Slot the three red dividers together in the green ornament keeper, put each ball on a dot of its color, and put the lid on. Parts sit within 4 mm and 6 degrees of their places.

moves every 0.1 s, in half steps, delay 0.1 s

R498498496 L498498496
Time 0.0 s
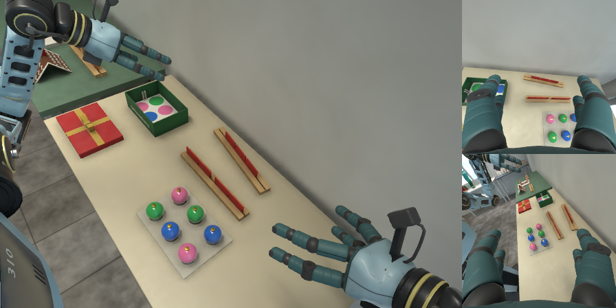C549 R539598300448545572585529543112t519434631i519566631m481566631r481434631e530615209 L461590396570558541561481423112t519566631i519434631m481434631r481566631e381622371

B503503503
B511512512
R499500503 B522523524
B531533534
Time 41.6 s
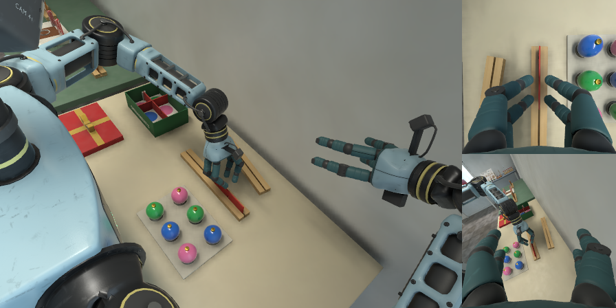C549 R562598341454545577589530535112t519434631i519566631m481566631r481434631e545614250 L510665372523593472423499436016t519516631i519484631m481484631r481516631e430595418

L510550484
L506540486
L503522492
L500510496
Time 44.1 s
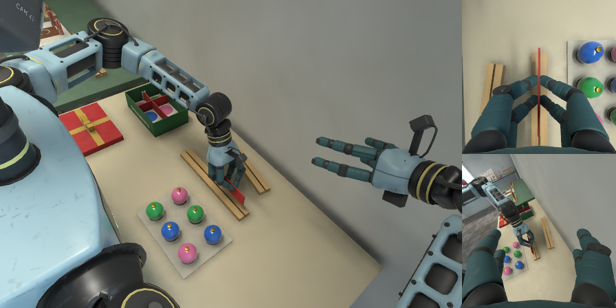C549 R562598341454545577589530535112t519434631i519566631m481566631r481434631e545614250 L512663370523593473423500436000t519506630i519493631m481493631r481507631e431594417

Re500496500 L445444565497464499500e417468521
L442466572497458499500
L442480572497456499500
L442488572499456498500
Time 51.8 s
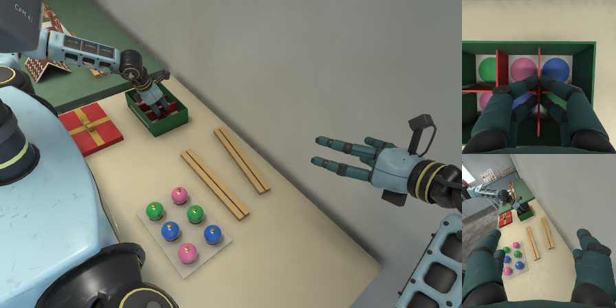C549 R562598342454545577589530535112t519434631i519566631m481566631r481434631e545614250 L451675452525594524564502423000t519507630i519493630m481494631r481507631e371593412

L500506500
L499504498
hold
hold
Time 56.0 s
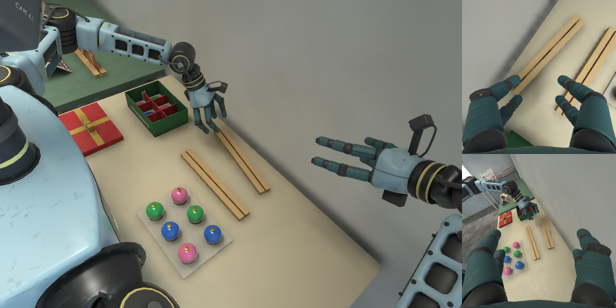C549 R562598342454545577589530535112t519434631i519566631m481566631r481434631e545613250 L500656419543589487468501405056t519536631i519464631m481464631r481536631e401591422

L481500413496546496500
L476500416496548497500
L473500415496548497500
L471498416496548496500e500502500
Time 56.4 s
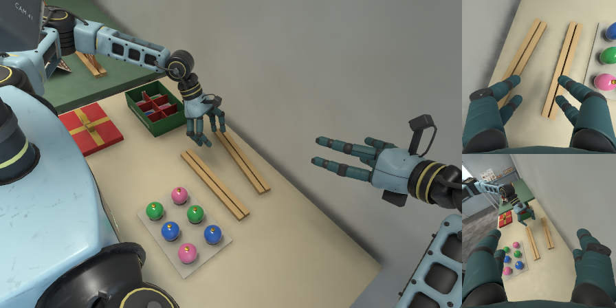C549 R562598341454545577589530535112t519434631i519566631m481566631r481434631e545613250 L497657403539588474443501418056t519536631i519464631m481464631r481536631e400593422

L470498417496546496500e504500500
L470498417494546496500
L470500417495546498500
L470500417495546498500
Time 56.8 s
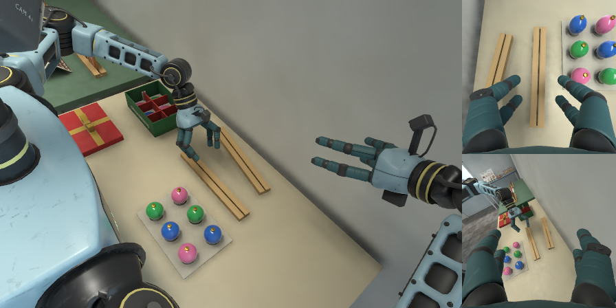C549 R562598341454545577589530535112t519434631i519566631m481566631r481434631e545613250 L492656389532587462423501437056t519536631i519464631m481464631r481536631e400593422

L470500417495548498500
L470500417495548498500
L470500417495548498500
L470500417494546501500
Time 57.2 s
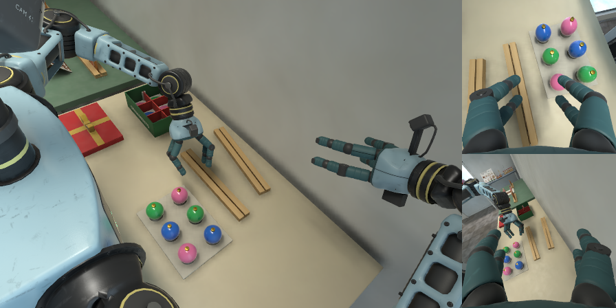C549 R562598341454545577589530535112t519434631i519566631m481566631r481434631e545613250 L486657375521585452408501461056t519536631i519464631m481464631r481536631e402594422

L470502417494546501500
L469506411494544501500e547508499
L469508406495542498500e554510496
L470514408496532500500e551510495
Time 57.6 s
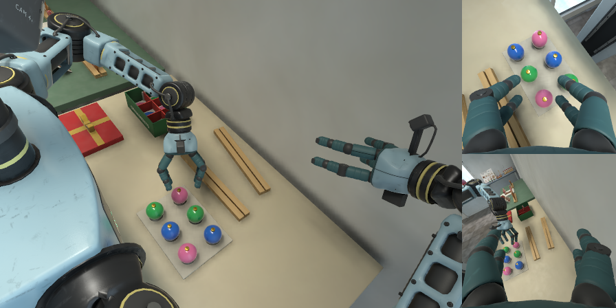C549 R562598341454545577589530535112t519434631i519566631m481566631r481434631e545613250 L481657360507584445401500487056t519536631i519464631m481464631r481536631e409596422

Re499504503 L472518418497522499500e546512493
L479522436498512501500
L487522455
L492516475
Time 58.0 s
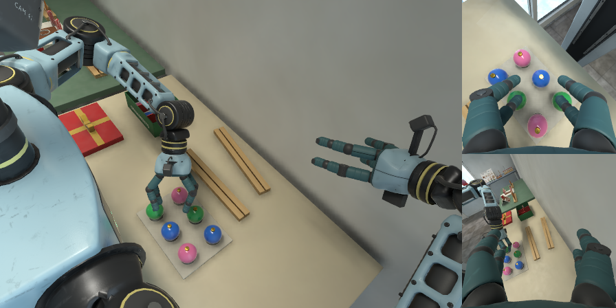C549 R562598341454545577589530535112t519434631i519566631m481566631r481434631e545614250 L476660346498583444400500503056t519536631i519464631m481464631r481536631e417598421

hold
hold
hold
hold
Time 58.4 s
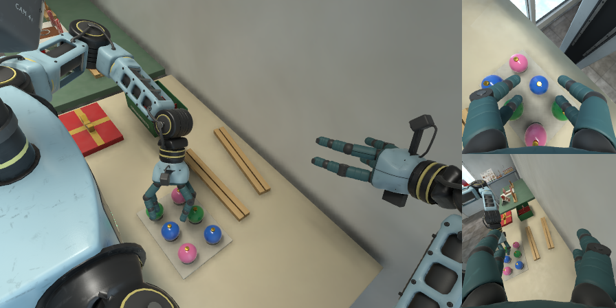C549 R562598341454545577589530535112t519434631i519566631m481566631r481434631e545614250 L475662343497582443400499504056t519536631i519464631m481464631r481536631e419599420

hold
hold
hold
hold
L498500501
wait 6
L495514489
L496530478499500498500
L495546467
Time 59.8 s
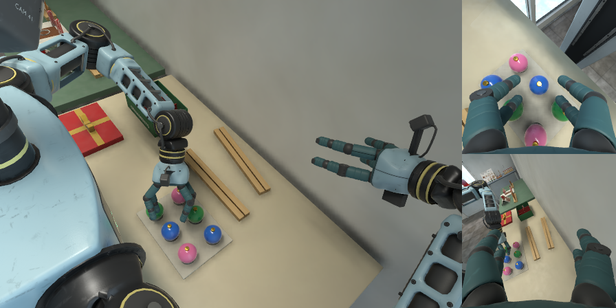C549 R562598341454545577589530535112t519434631i519566631m481566631r481434631e545614250 L475663342497582444400499504056t519536631i519464631m481464631r481536631e419599420

L496550464
L496544469
L496534475
L497520486
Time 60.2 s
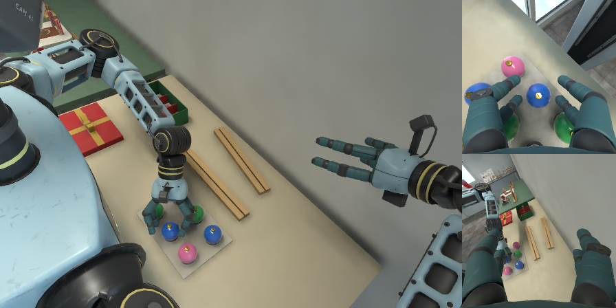C549 R562598341454545577589530535112t519434631i519566631m481566631r481434631e545614250 L475671336498582443400500504056t519536631i519464631m481464631r481536631e423604419

hold
hold
Lt500495500i500505500m500505500r500495500
hold
Lt500495500i500505500m500505500r500495500
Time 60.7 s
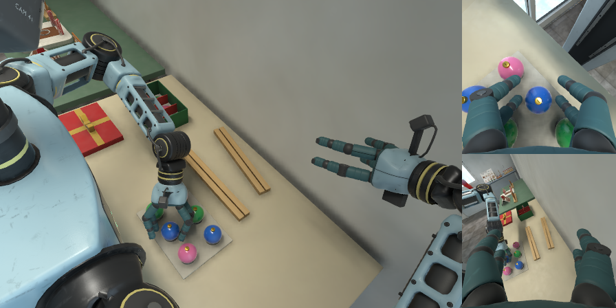C549 R562598341454545577589530535112t519434631i519566631m481566631r481434631e545614250 L475673335498582443400500504054t519535631i519465631m481465631r481535631e424605418

Lt500499500i500502500m500502500r500498500
Lt500496499i500506499m500506499r500494499
Lt500499500i500501500m500501500r500499500
Lt500497499i500505499m500506499r500494499
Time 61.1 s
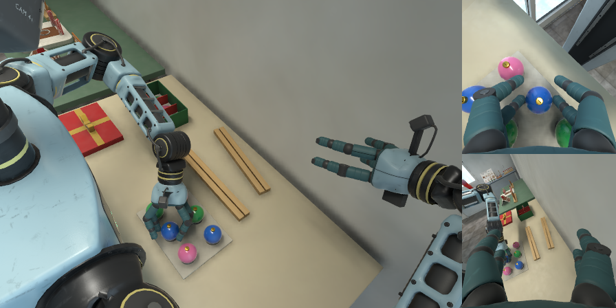C549 R562598341454545577589530535112t519434631i519566631m481566631r481434631e545614250 L475673335498582443400500504043t519530631i519471631m481470631r481530631e424605418

Lt500498500m500505499r500495499
Lt500497500i500504500m500506499r500494499
Lt500501501i500498501m500501500r500499500
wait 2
L497480499m500502500r500498500
L498460501
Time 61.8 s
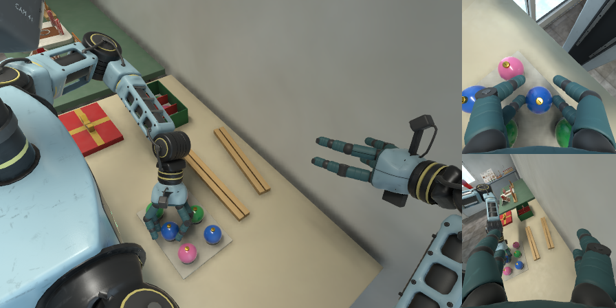C549 R562598341454545577589530535112t519434631i519566631m481566631r481434631e545614250 L475673335498582443400500504041t519529631i519471631m481470631r481530631e424605418

L500432504m500503500r500497500
L504416516
L513412545500494500500
L523418573500486500500e453454514
